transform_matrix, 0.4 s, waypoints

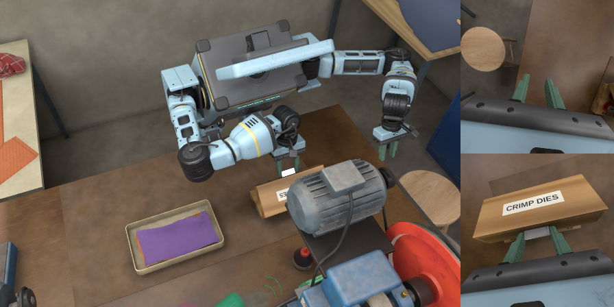R 446 -1 126, 26 0 -97, -2 -100 0, 50. L 511 361 113, 26 0 -96, 0 -100 0, 32. Base. Camera 1134 -468 1239, -58 22 -78, 37 93 -1
right matrix: 0.967 -0.016 0.255 0.446 -0.015 -1.000 -0.005 -0.001 0.255 0.001 -0.967 0.126; gripper: 0.050
left matrix: 0.965 0.003 0.264 0.511 0.004 -1.000 -0.002 0.361 0.264 0.003 -0.965 0.113; gripper: 0.032
base: 0.000 0.000 0.000

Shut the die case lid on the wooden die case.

right matrix: 0.967 -0.015 0.254 0.434 -0.014 -1.000 -0.006 -0.001 0.254 0.002 -0.967 0.114; gripper: 0.046
left matrix: 0.965 0.003 0.264 0.511 0.004 -1.000 -0.002 0.360 0.264 0.003 -0.965 0.113
